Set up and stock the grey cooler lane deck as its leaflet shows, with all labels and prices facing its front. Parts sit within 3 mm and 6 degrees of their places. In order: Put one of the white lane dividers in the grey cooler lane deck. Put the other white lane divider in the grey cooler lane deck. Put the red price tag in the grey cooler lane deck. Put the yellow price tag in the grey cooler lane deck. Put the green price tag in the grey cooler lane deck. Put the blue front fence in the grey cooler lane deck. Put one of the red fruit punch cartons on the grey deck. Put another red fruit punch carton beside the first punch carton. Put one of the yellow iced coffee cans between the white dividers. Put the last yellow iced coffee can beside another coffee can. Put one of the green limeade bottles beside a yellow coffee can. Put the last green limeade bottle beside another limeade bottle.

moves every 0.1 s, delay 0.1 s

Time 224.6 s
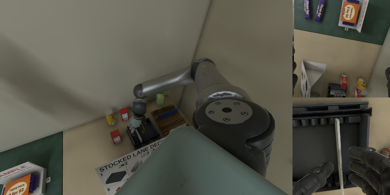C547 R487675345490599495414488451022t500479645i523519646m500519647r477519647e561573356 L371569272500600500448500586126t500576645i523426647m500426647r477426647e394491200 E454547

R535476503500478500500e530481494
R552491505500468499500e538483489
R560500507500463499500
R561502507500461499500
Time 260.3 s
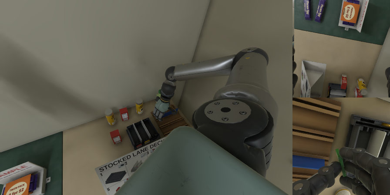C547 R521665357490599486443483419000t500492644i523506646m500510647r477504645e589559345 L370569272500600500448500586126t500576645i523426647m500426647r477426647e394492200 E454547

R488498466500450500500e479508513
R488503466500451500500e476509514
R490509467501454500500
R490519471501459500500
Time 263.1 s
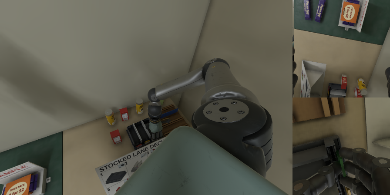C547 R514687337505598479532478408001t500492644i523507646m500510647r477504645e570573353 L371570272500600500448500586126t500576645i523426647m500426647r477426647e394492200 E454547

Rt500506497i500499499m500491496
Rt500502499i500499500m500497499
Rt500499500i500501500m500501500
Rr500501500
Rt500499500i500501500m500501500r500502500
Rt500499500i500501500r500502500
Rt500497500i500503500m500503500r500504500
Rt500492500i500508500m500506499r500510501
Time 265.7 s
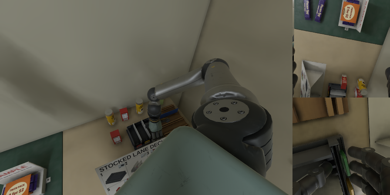C547 R514687338505598479532478408023t500478645i523518647m500519647r477519647e570573353 L371570272500600500448500586126t500576645i523426647m500426647r477426647e394492200 E454547

R501499497
R502497496t500501500
R501490497
R501482500500502500500
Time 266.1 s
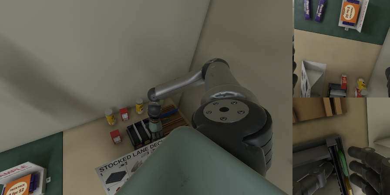C547 R514686338505598479532478408022t500479645i523518647m500519647r477519647e571573353 L371570272500600500448500586126t500576645i523426647m500426647r477426647e394492200 E454547

R502472505500510500500
R505466512501520500500
R510474517502532500500
R514486521502542500500
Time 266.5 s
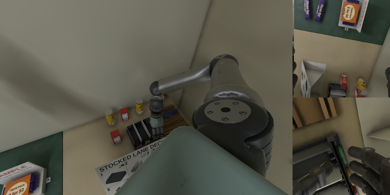C547 R516674342500598480511480403022t500479645i523518647m500519647r477519647e581565350 L371570272500600500448500586126t500576645i523426647m500426647r477426647e394492200 E454547

R515494522501547500500
R515498523502548499500
R515499523502549499500
R515499523501549499500
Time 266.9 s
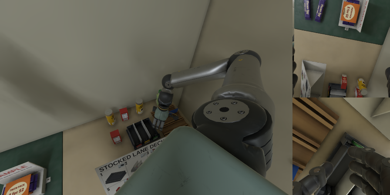C547 R522672352489598486444482419022t500479645i523518647m500519647r477519647e590560344 L370569272500600500448500586126t500576645i523426647m500426647r477426647e393492200 E454547

R515499523501550498500
R515499522501549498500
R515499523501548498500
R515500522500548498500
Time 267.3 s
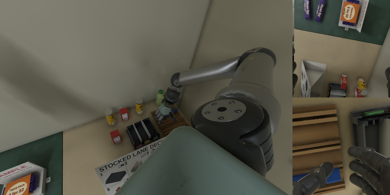C547 R528672363485599498403485479022t500479645i523518647m500519647r477519647e595556341 L370570272500600500448500586126t500576645i523426647m500426647r477426647e394492200 E454547

R514500521500547498500
R513500521500545498500
R512501520500543499500
R511503519499541499500
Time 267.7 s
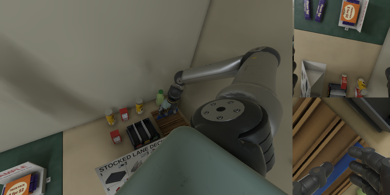C547 R534672373489599506412488547022t500479645i523518647m500519647r477519647e595556341 L370570272500600500448500586126t500576645i523426647m500426647r477426647e394492200 E454547

R511504517499538499500
R510505515499534499500
R507507511500525499500
R505508507500516500500
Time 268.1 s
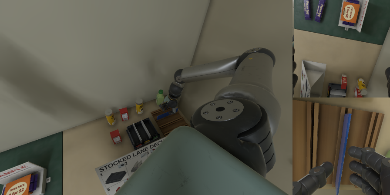C547 R539675381495600508450490586022t500479645i523518647m500519647r477519647e592559343 L370570272500600500448500586126t500576645i523426647m500426647r477426647e394492200 E454547

R502505502500507500500
hold
hold
hold
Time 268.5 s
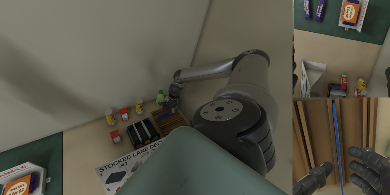C547 R540677383496600508459491591022t500479645i523518647m500519647r477519647e591560343 L370570272500600500448500586126t500576645i523426647m500426647r477426647e394492200 E454547

hold
R500505499t500503500i500498500m500498500r500498500
R500511499t500506500i500495500m500495500r500495500
R500512498i500495500m500495500
